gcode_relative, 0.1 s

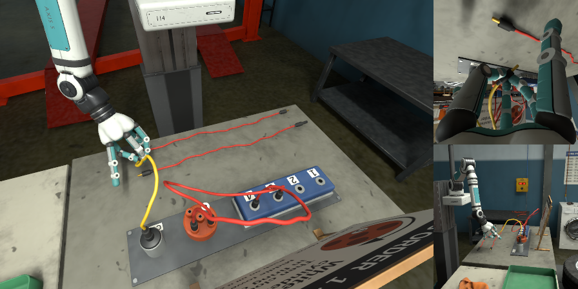R 483 -224 124, 43 34 -84, 29 82 48, 9, tips 0 -11 145, 95 -30 143, 8 10 145, -6 12 146, -100 -32 140. Base. Camera 930 -163 637, -61 26 -75, 36 93 2

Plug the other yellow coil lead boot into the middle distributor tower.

G91 G1 X7.3 Y-0.3 Z2.6 A-0.3 B-5.1 C-0.9 S0.0
